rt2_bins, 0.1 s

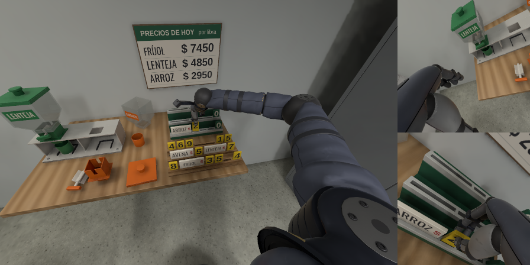R 652 -338 891, 2 0 -100, 93 -35 2, 3, tips 15 37 124, 24 55 126, 6 55 125, -10 43 56, -22 41 51. L 498 354 1146, 0 0 -100, -100 0 0, 96, tips 15 12 123, 21 -106 124, 4 -106 125, -13 -107 122, -28 -104 102. Base. Head -31 41. Camera 123 -43 1346, 65 -39 -65, -51 -86 0

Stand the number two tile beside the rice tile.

0 128 128 126 128 128 128 255 128 128 128 128 128 128 128 128 128 128 128 128 128 128 128 128 128 128 128 128 128 0 128 128 128 128 128 128 128 128 128 128 128 128 128 128 128 128 128 128 128 128
